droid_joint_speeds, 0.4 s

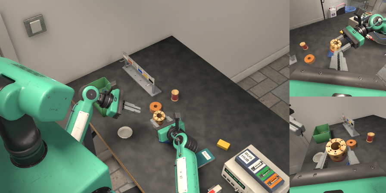R joints 28 13 -44 85 -104 38 -51, 619 102 129, 31 90 -31, 94 -33 0, 49. L joints 5 -9 12 123 40 -89 122, 549 159 204, 60 -62 -50, -77 -62 -16, 4. Torso joints 794. Camera -70 -477 1210, 50 48 -72, 68 -74 -2

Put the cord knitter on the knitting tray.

[0.00, 0.00, 0.00, 0.00, 0.00, 0.00, 0.00, 0.65, -0.20, 0.01, -0.16, -0.15, 0.54, 0.81, -0.27, 1.00, 0.000]
